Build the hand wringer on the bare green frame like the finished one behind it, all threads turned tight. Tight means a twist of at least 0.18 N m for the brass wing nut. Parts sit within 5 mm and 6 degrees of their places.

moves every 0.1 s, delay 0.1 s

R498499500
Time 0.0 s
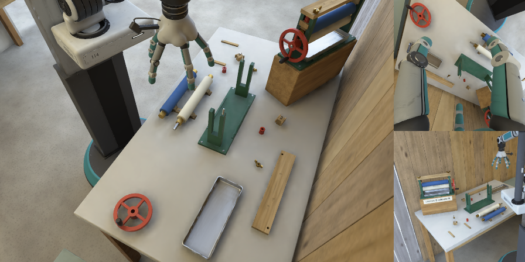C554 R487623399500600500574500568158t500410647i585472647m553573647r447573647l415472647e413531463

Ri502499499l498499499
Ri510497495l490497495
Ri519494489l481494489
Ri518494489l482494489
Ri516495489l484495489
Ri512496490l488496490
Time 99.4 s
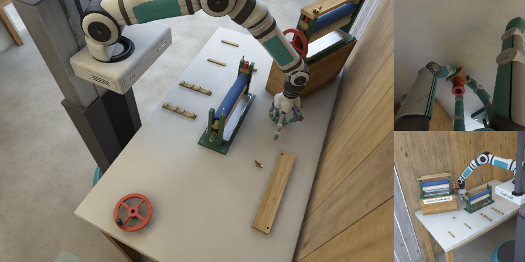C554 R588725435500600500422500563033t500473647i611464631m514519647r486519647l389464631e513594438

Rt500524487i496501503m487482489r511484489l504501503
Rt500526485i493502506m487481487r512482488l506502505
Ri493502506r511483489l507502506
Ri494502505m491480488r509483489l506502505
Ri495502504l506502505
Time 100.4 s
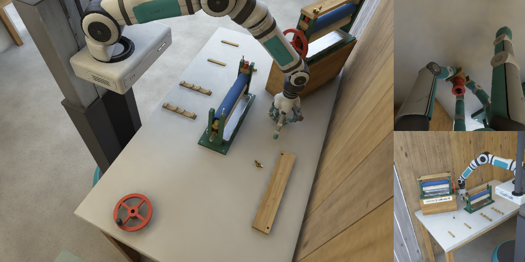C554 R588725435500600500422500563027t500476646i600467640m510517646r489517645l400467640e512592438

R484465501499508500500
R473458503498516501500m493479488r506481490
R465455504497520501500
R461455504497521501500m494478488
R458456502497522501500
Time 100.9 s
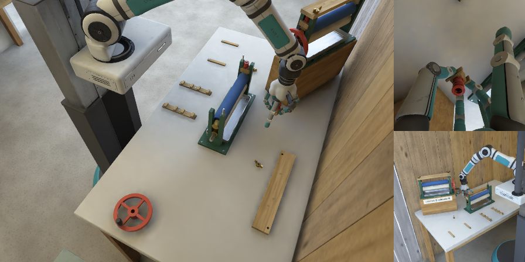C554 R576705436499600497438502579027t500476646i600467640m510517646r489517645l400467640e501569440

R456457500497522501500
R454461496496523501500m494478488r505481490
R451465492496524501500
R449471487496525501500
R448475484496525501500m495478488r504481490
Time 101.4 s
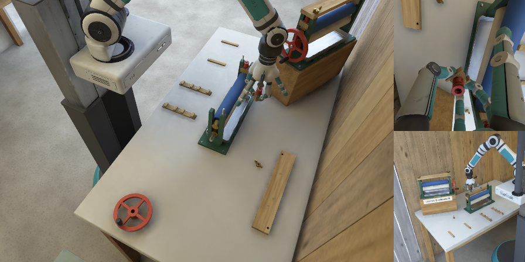C554 R553685434497600491476508597027t500476646i600467640m511517646r489517645l400467640e482548440

R447478481495525500500
R446479480495524499500
R447479478495523499500
R450480476496522500500m496478488r503481491
R462483468496521499500
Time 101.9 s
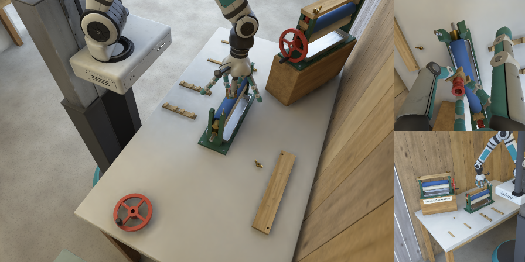C554 R525674423493599486519515597027t500476646i600467640m511517646r489517645l400467640e459535438

R477488462495520499500
R492499466496515500500m497477488r502481490
R502508476498509500500
R504508487
Rr501481491
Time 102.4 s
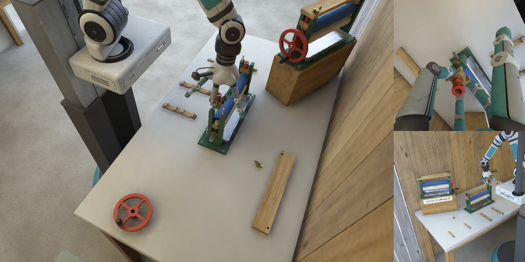C554 R518673408491598483544520587027t500476646i600467640m511517646r489517645l400467640e458535434

hold
hold
R498506500499499500500
R499512499t500526484m498478488r500481491
R499513499
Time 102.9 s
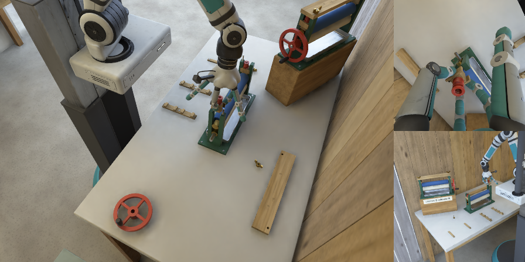C554 R518675408491598482544521588027t500476646i600467640m511516646r489517645l400467640e461536434

R499509499
R497505498m499478489r499481492
R496502496501500499500
R496501495505500497500
R496503496510500495500
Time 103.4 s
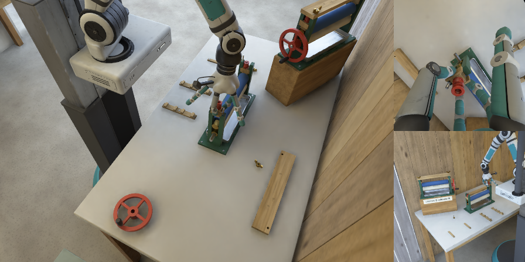C554 R518679407491598483544519588027t500475646i600467640m511516645r488517645l400467640e462537433

R496508496509500495500
R497513496506500497500
R498518497m500477489r498481492
R498520498501500500500
R497517498501500499500
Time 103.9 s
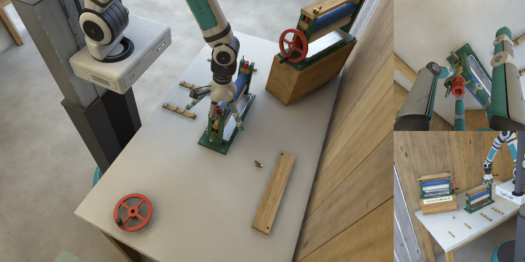C554 R518685406497600494544507589027t500476646i600467640m511517645r488517645l400467640e466539428

R497511498502500499500
R497505498
Rm501477489r497481492
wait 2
Rt500514493m499489496r500491497
R498499498t500499500m500499500r500499500
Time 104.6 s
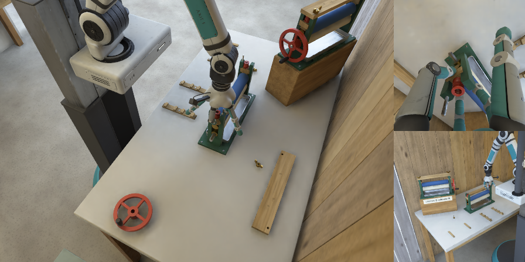C554 R518689406498600496544504590028t500476646i600467640m511517646r488517645l400467640e468540427

Rm501500500r499500500
Rt500499500m501500500r499500500
hold
R498497499t500499499m501499499r498500499
R498486499t500495500i501500499m504502499r495503499l499500499
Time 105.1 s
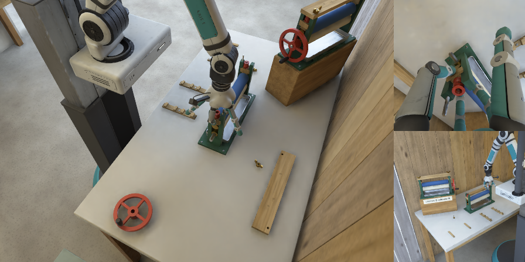C554 R518689406498600496544504590033t500474646i600467640m512520647r488520646l400467640e467540427

R500472499500501500500t500494500i506498495m507506499r493505499l493498495
R509462495500505499500t500495501i505498496m508507500r493506500l490497492
R521459491500511499500t500499501i512496490m504504501r497503501l492497493
R536468484500518500500t500497500m503504501r497504501l493498494
R547480478500523499500t500493500m503505500r497505501l495498495
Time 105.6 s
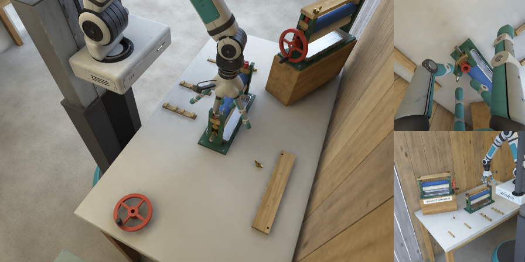C554 R526671402498600496558504582048t500468647i606465635m519526646r481526646l392465633e460537430

R552488471500525499500t500490500i507498494m505507500r495508501
R550491466500526499500t500489500i506498494m506509500r494509500
R543496461500526499500t500489500i504499496m507510500r493510500
R536504457500526498500t500491500i503499497m506509500r494508500l499500499
R529518457500527498500i504499496
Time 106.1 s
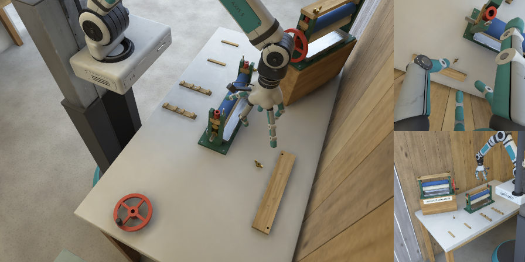C554 R552669384498600498589503546077t500453646i610464632m527538646r473537647l388463629e476548420

R522532459500527498500i504499496m502503500
R514544464500527498500
R508550468500526498500r499501500
R504553471500526499500i502499498
R503554472500527499500
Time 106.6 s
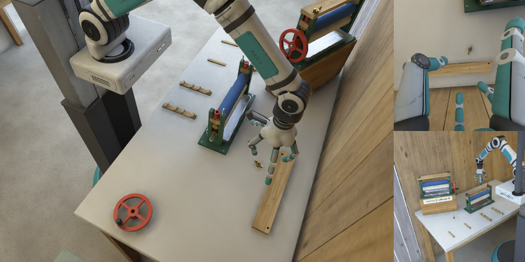C554 R560691365498600499600502498083t500450647i611464631m529540646r471540647l387463629e490567406

R503553472499527498500i503499497
R503550474499525498500
R502542478500521499500
R502532484500516499500
R501517491500509499500
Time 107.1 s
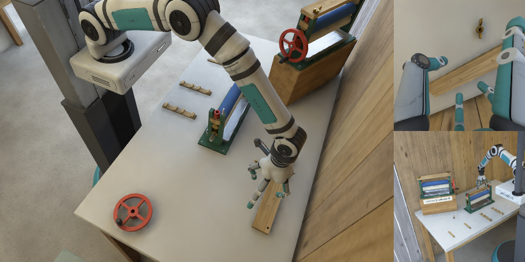C554 R562716353499600500590501457083t500450647i611464630m529540646r471540647l387463629e497588396

hold
hold
hold
hold
hold
R508504503
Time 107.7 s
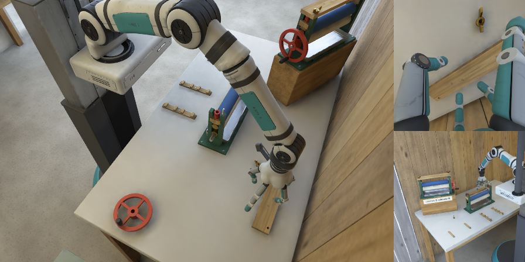C554 R562717352500600500589500455083t500450647i611464630m529540646r471540647l387463629e497589395

R517510506t500502500i501500499m499499500r501499500
R523516508t500503500m499498500r502498500l500500501
R522518507t500509498i499500501m496493499r505493499l502501503
R514519506t500502500i502499498m499498500r501498500l500500501
R504518502t500502500m499498500r501498500
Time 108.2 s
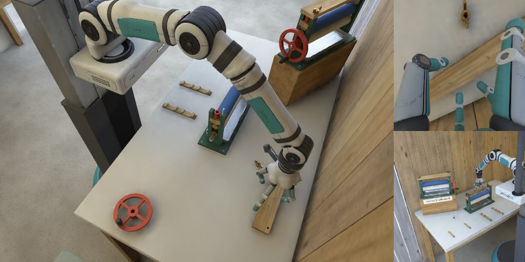C554 R572725355500600500589500455074t500456646i610464632m527537646r473537646l387463629e502602397

R499510500t500509498i500500499m495493498r505493498l502500501
Rt500500501i502500498m499500500r501499500l499500499
R499500500t500504500i501500499m497497500r503496500l501500500
Rt500496501m501501501r499501501l498500498
Ri503499497m498497501r502497501
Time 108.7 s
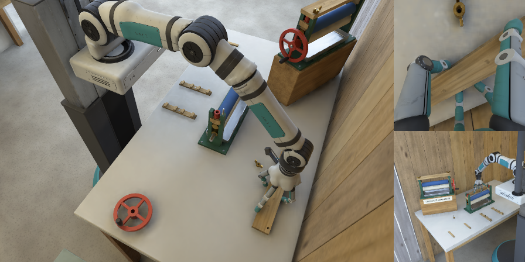C554 R573729355500600500589500455067t500459646i610464632m524534646r476533646l389464630e502604397

hold
Rt500499500m498497500r503497500
Rm497496500r503496500
Rm497496500r503496500
Rm497496500r503496500
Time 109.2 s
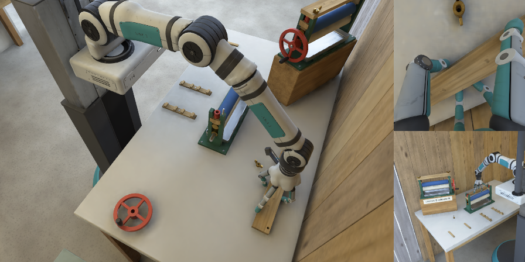C554 R573728355500600500589500455063t500456646i610464632m522530647r478530647l387464629e502604397

Rm497496500r503496500
Rm500499500r503496500
Rt500504499m498496498r503496498l500500501
Rt500515496i500500499m492489495r508490495l502500502
Rt500525491i497501502m487483491r512483491l505501505
Rt500527489i495502504m487481490r512481490l506502505
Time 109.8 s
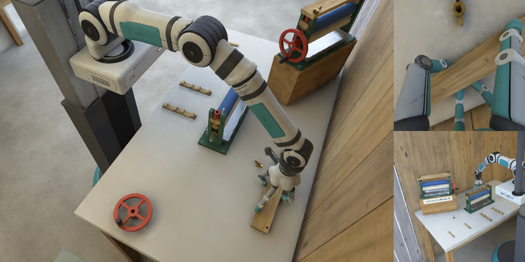C554 R572729355500600500589500455055t500458646i608465634m518527646r482527646l389464630e502604397

Rt500527489i495502504m488480490r511481490l506502505
Ri495501504r511480491l506502505
Ri495501504m490480491l506502505
R499499500499500500500m491480491r510480491
R498497500
R498488502t500527489i495502504r509480490l506502505
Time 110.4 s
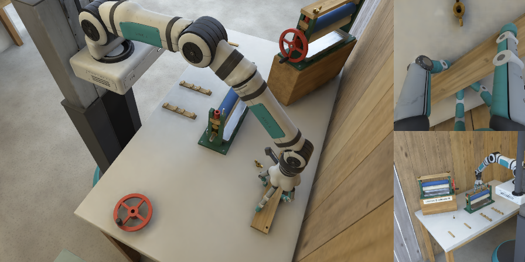C554 R572728355500600500589500455054t500459646i605466636m517527646r483527646l394465635e502604397

R497475505
R494462514m492479490
R488456525
R485453533
R484452536m492479490r508479490l506502505
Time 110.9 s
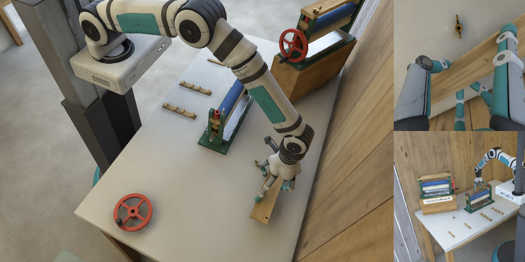C554 R569713363500600500589499455054t500459646i605466636m517526646r483526646l394466636e499582403

R483453537
R483453536
R483453536
R483453536t500528488m493479490r507479490
R483453537501499501500
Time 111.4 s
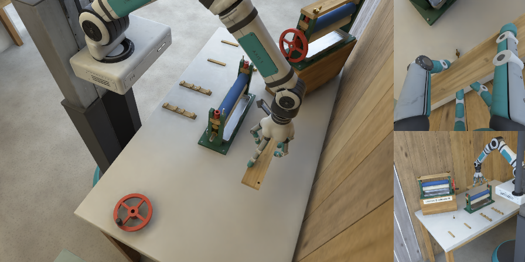C554 R560688382501600499589499455054t500458646i605466636m517526646r483526646l396466637e487558416

R483453537
R483454538m494478490
R482457540
R480464544
R478473548i495502504r506479490
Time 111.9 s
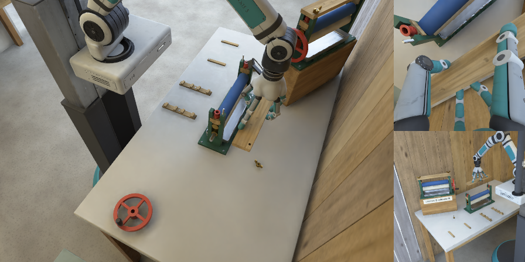C554 R551666403500600500590500456054t500458646i605466636m518526646r482526646l396466637e470542429

R476485552
R475495553
R476504552m495478491r505479491
R478511547501499500500
R484517534
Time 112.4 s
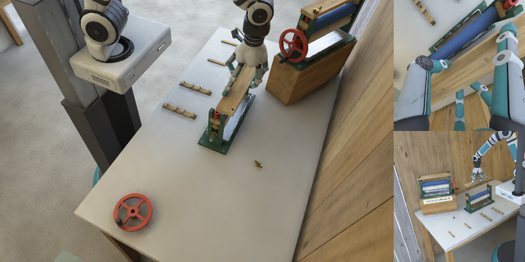C554 R539662431500600499590500456054t500458646i605466636m518526646r482526646l396466637e459535439

R490519519
R495512508
hold
Rm496478491r504479491
hold
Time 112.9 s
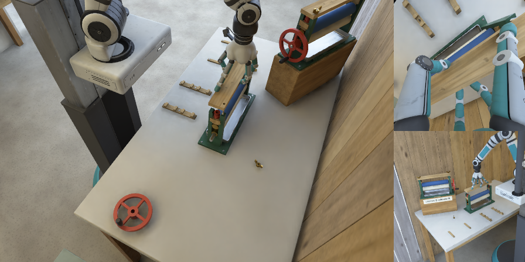C554 R536669438500600500590500456054t500458646i605466636m518526646r482526646l396466637e461536441

R499499499
R499503499500500501500
R499506499
R499508499500500501500m497478491r503479491
R499507499
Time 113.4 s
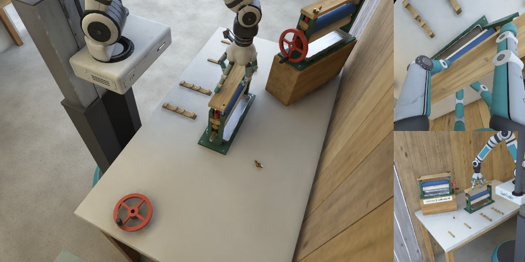C554 R536671438499600500590501456054t500458646i605466636m518526646r482526646l396466637e464537441

R499504499
hold
hold
Rr502479492
R498500500
R498505500m498478492
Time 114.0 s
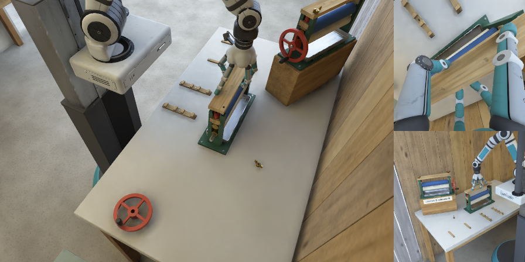C554 R536673438498600500590501456054t500458646i605466636m518526646r482526646l396466637e465538441

R498510499
R499512499
R499510499
R499505500
hold
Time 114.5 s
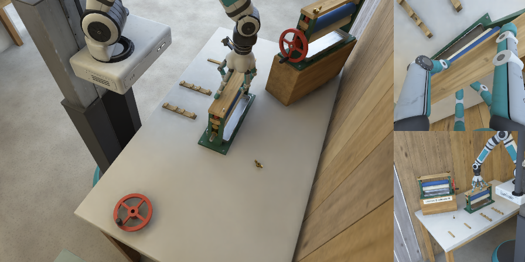C554 R536678438498600500590502456054t500458646i605466636m518526646r482526646l396466637e468539440

Rm499478492r501478492
R498500499
Rt500522492i498501502m496485494r504486495l501501501
Rt500508498i499501501m500494498r500494498l501500501
R498499500t500499500i500500501m500501500r500501500l499500500
hold
Rm501500500r499500500
Rt500500499m502500500r499500500
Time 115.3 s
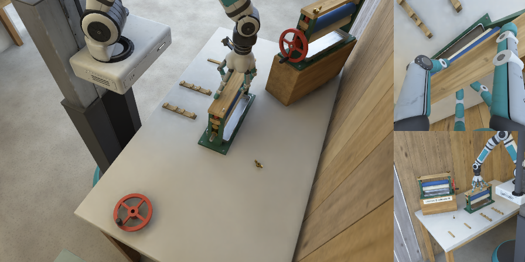C554 R536678438498600500590502456058t500456647i605466636m518528646r481528646l396466637e468539440

R499498499t500498500m503502500r497502500l501500500
R499486499t500493500i502500499m507507500r493507500l498499498
R500474502t500490500i505499496m510512500r490512500l495499496
R504472517t500493500i507498493m508510500r492510500l494499496
R510479533500498500500t500503500i507498493m498497500r502497500l490497491
R517490547500492500500t500509500m493490500r507490500
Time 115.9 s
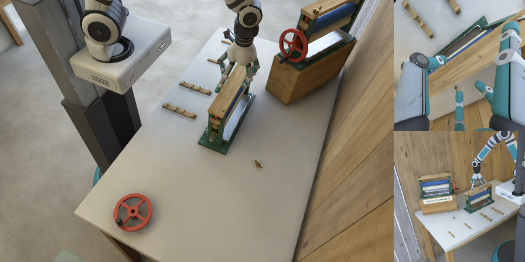C554 R537669443499600500590501457082t500447646i609465633m527538647r472538647l394466635e463537443

R519499553500485500500t500512500m493490500r507490500
R519501555501478500500t500511500m494492500r506492500
R518500553501473499500t500511500m495492500r506492500
R517499552501470499500t500511500m494491500r506491500
R516499550501468499500t500511500m497496500r503496500
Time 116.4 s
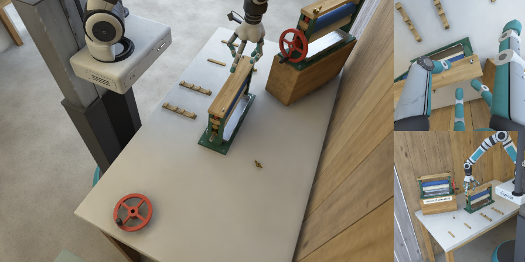C554 R547668471499600499600501492050t500463646i609465633m518525647r482525647l387463629e471542454

R516501549501467499500t500512500m497495500r503495500
R516503547501468499500t500502499i504499496m497497499r503497499l500500501
R514510542501470500500t500509495i502499498m492489495r508489495l503501503
R513518537501473499500t500501500i504498496m499498500r501499500l500500501
R511533532501483499500t500503500m499498499r501498499
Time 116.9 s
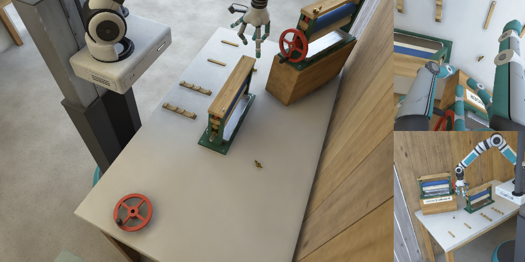C554 R556671496499600499588501548026t500476644i608465633m512516645r489516645l389464631e480551465

R509545528t500509496i502499498m496494496r504494496l501500500
R506554521t500498501i504499496m502503501r498502501l498500498
R504557515t500498501i503499497m501501501r499501501
R503558512t500503499i502500499m498497499r502497499l502501502
R503555512t500497502i504499496m502503502r498503502l499500499
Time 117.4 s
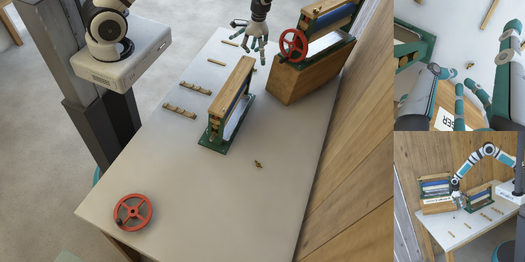C554 R560697508499600500583501556026t500477645i609464633m512516645r488516645l388464630e493569475

R502546510t500499501i503499497m500501501r499501501
R501534507t500496503i503499497m503505503r497505503l498499498
R500517503m502503501r498503501
R499505501t500500501
hold
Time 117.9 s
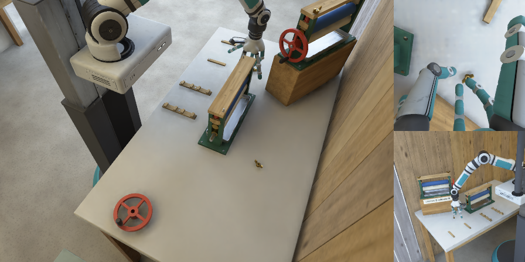C554 R562716513500600500583500556029t500476647i613463629m513518647r487518647l387463629e498580479

hold
R507504505
R515510510
R518518513
R517522512
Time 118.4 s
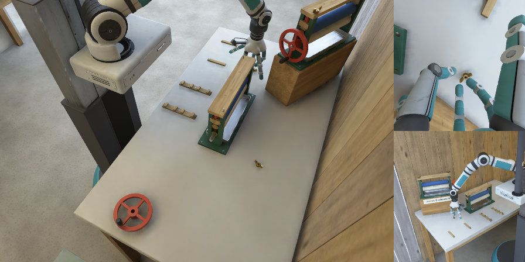C554 R566719516500600500583500556030t500477647i613463629m514519646r486519647l387463629e501588481

R510522507
R503518502
R499510500
hold
Rt500502500m499499500r501499500
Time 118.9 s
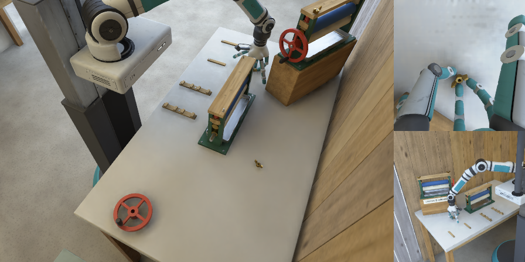C554 R570728518500600500583500556030t500477647i613463629m514519646r487518646l387463629e503597483

Rt500505500m497496500r503496500
hold
Rt500505500m497496500r503496500
R499500499t500505500m497496500r503496500
Rt500505500m497496500r503496500
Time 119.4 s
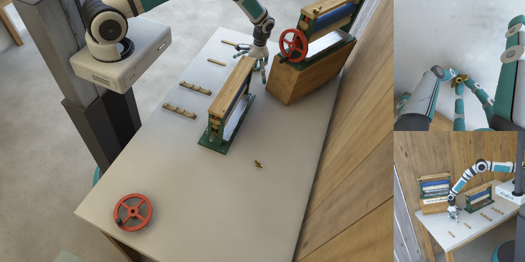C554 R570728518500600500583500556019t500483647i613463629m510514647r490514647l387463629e503597483

Rt500505500m497496500r503496500
Rt500505500m497496500r503496500
Rt500502499m499499499r501499499
Rt500508495i497501502m496494496r504494496l503501503
Rt500515490i494502505m492489491r508489491l505501504
Rt500519487i494502505m490486489r510485489l506502505
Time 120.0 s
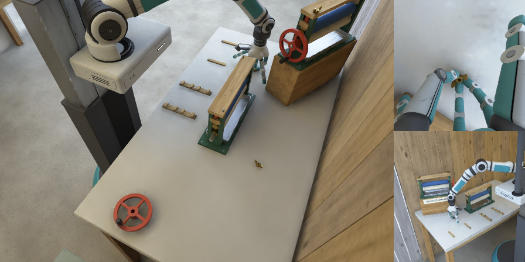C554 R570728518500600500583500556012t500487647i611464630m508512647r492512647l388464630e503597482

Ri494502505r510486490l506502505
Ri494502505m491487491l506502505
Ri494502505l506502505
Ri494502504m492488492l506502504
Ri494502504r509485490l506502504
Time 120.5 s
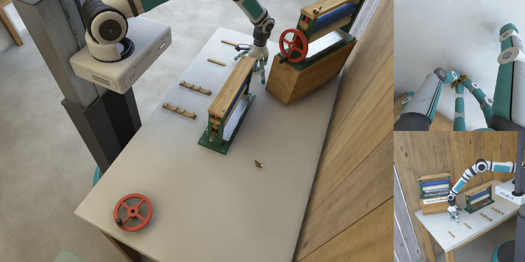C554 R570729518500600500583500556010t500488646i603467637m507510645r493511646l397466637e503597482

R499497500i494502504l506502504
R498488499i493502504l507502504
R496475499t500515491i493502504m493489493r507487491l507502504
R491460496t500512493i494502503m495492495r506489493l507502504
R486449494i495502502l506502503
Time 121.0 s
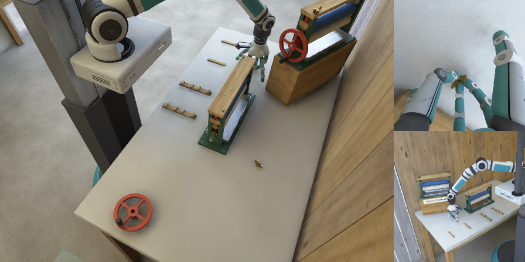C554 R569722518500600500583500556010t500488646i593470643m507511646r492512646l406469643e501588481

R482444492t500513492m494491494r506488493
R479443492t500515490m493490493r507486491l502501501
R479442492t500517489m492489492r508485490
R479442491t500518489m491488492
R479443490r508484490
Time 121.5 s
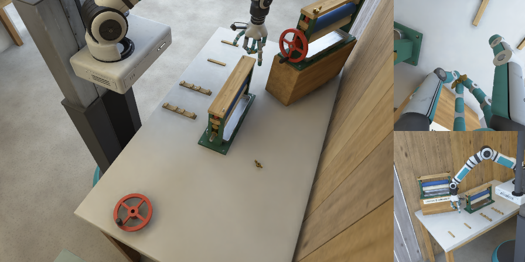C554 R560693514501600501583499556010t500488646i589471645m507510646r492511646l411471645e488563475

R477445487
R474451479
R472460469
R475476457
R481490447
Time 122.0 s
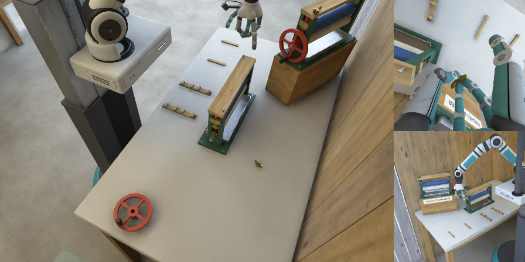C554 R547668503501600501583499556010t500487646i589471645m507510646r492511646l411471645e472544463

R491496443t500516490m494490493r508486491
R499497446t500517489m493489492r508485490
R502502459t500518488m493488492r509485489
R502507473
R501507487t500516490m494490493r507486491
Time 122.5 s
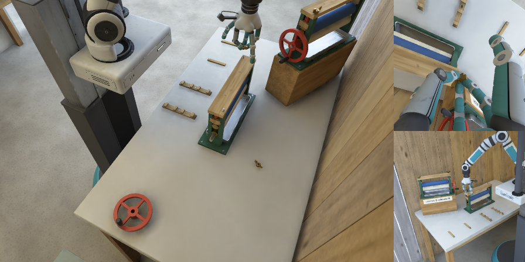C554 R545668477500600501583499556010t500487646i589471645m507510646r492511646l411471645e469541454

R499502495t500513492i499500501m495493495r505489493
hold
hold
R498502501499500499500
R499505502498500499500
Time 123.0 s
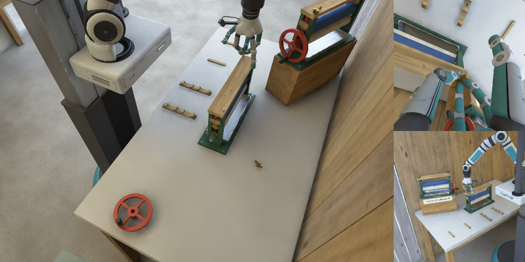C554 R545669475500600500583500556010t500487646i588471646m507510646r492511646l411471645e470541454

R499507502
R499506500
R498504499
hold
hold
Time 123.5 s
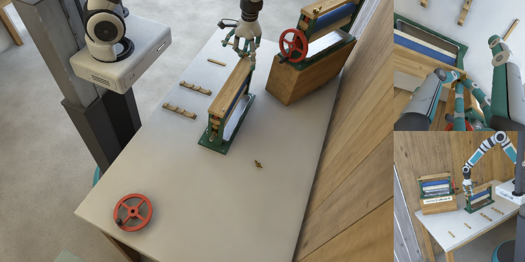C554 R545672475501600498583500556010t500487646i588471646m507510646r492511646l411471645e471542455

hold
R499501500500509500500
R499504500500519500500
R499504500500532500500t499514492i501500499m495492495r506487493
R499501499500542499500t500511494i501500500m496493496r505490494
